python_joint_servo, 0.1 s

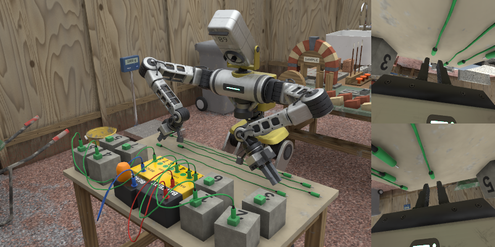R joints 113 28 -136 125 87 -95 1, 323 -275 53, 0 -71 -71, 100 -1 1, 20. L joints 107 53 -132 128 68 -105 -17, 331 363 53, 1 70 -71, -100 2 0, 20. Torso joints 303. Base. Camera 1355 965 724, -65 -67 -35, -70 71 -5
right.servo_j([1.964, 0.483, -2.381, 2.186, 1.526, -1.656, 0.012])
right.gripper.move(0.020)
left.servo_j([1.869, 0.933, -2.297, 2.228, 1.178, -1.828, -0.288])
left.gripper.move(0.020)
torso.move(0.303)
base.move(0.000, 0.000, 0.000)

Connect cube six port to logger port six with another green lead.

right.servo_j([1.900, 0.550, -2.399, 2.182, 1.423, -1.666, 0.003])
left.servo_j([1.842, 0.971, -2.343, 2.200, 1.099, -1.781, -0.317])
